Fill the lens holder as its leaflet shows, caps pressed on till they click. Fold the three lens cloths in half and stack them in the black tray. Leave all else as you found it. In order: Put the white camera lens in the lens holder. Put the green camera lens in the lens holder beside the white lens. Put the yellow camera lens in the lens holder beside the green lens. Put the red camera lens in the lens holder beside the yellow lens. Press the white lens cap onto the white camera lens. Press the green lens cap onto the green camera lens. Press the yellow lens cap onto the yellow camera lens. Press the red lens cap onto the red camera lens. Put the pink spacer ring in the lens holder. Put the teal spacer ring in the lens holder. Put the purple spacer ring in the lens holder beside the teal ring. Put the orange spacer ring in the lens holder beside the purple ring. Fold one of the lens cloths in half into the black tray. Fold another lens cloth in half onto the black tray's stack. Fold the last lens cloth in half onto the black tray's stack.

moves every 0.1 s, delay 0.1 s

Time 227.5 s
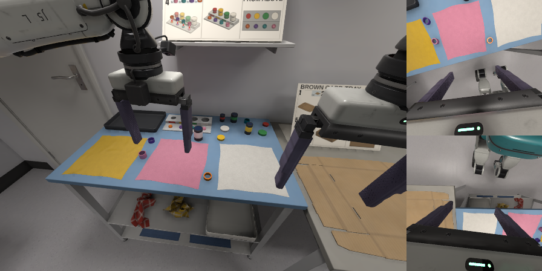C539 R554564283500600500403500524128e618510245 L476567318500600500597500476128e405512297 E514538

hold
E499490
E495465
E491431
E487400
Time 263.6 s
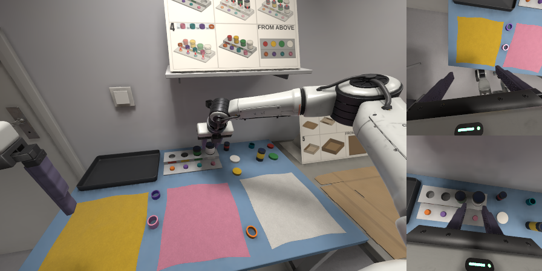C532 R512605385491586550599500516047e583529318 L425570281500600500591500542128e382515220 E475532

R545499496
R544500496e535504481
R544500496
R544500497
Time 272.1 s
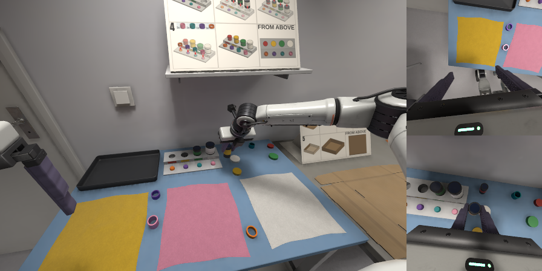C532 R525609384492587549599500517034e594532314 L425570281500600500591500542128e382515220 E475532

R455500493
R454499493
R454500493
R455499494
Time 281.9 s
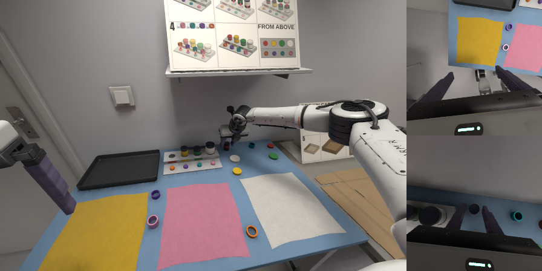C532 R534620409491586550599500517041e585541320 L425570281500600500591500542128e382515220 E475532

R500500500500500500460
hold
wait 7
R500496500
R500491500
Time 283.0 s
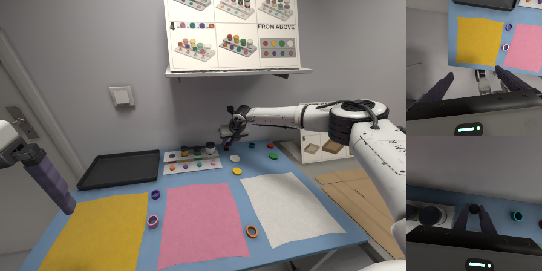C532 R534620409491586549599500517029e585541319 L425570281500600500591500542128e382515220 E475532

R500485499
R500482498
R500484496
R500488492
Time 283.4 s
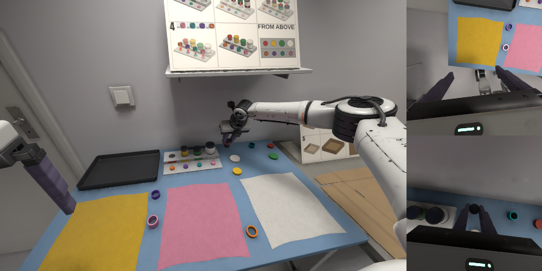C532 R534613408491586550599500517029e587538319 L425570281500600500591500542128e382515220 E475532

R501493487
R502497480
R502499473e517492491
R502500468e519495490
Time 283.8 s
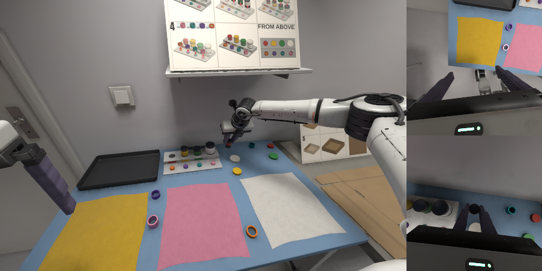C532 R535611400491586550599500517029e593536315 L425570281500600500591500542128e382515220 E475532

R499500468e516497491
R496501472
R492501477
R487500482
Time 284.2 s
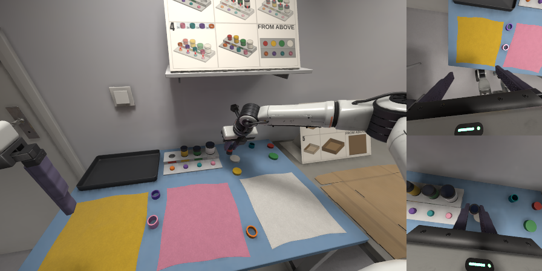C532 R533611387491586550599500517029e599535312 L425570281500600500591500542128e382515220 E475532

R481500486
R475500489
R468500492
R462500494
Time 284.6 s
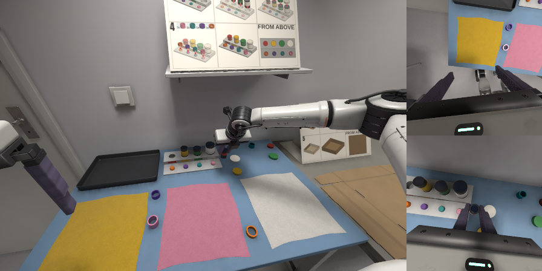C532 R524611383492586550599500517029e595534314 L425570281500600500591500542128e382515220 E475532

R458500495e464494514
R456500495
R455499495
R455500494
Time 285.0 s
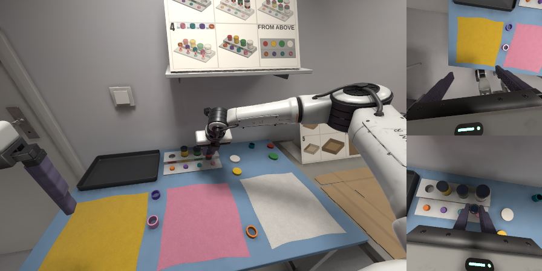C532 R503611380492587549599500517029e577533321 L425570281500600500591500542128e382515220 E475532

R455500494
R455500494
R457499495e459499502
R459499495
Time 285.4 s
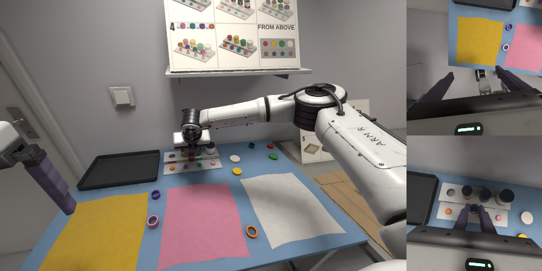C532 R486611378492587549599500517029e563533323 L425570281500600500591500542128e382515220 E475532

R463499495
R469500496
R475499497
R481500498
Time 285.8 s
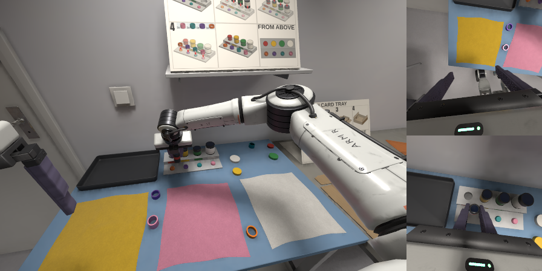C532 R471611376492587549599500517029e548534323 L425570281500600500591500542128e382515220 E475532

R488500499500500500500
R492500499
hold
hold
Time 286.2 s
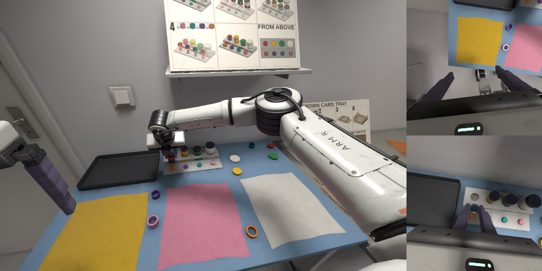C532 R466611376492587549599500517029e542535322 L425570281500600500591500542128e382515220 E475532

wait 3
R500499500
hold
hold
R499500504
R499500509
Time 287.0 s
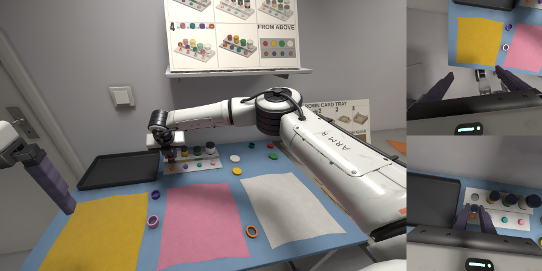C532 R466611376492587549599500517029e541535322 L425570281500600500591500542128e382515220 E475532

R497501515
R496501519
R496501520
R497500519
